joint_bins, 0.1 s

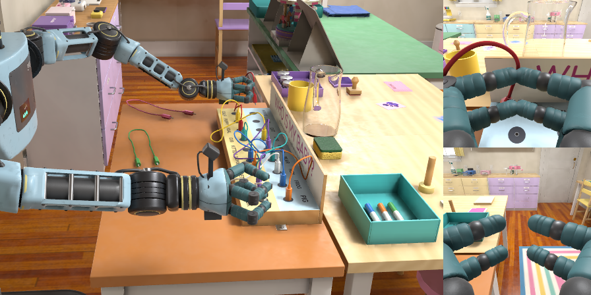R joints 110 84 -122 99 -40 -20 -139, 643 -458 226, 100 0 0, 0 -100 1, 19, tips 19 -18 109, 19 18 109, -19 18 109, -19 -18 109. L joints 88 51 -120 70 -48 -33 -117, 747 383 123, 100 0 -1, 0 -100 0, 0, tips 19 5 109, 19 -6 109, -19 -5 106, -19 5 106. Torso joints 562. Base. Camera 461 -1283 696, 10 90 -42, 100 -9 2

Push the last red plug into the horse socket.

128 128 128 128 128 128 128 43 128 128 128 128 128 128 128 128 128 128 128 128 127 130 129 126 109 133 144 0 128 128 128 128 128 128 128 128 128 128 128 128 128 128 128 128
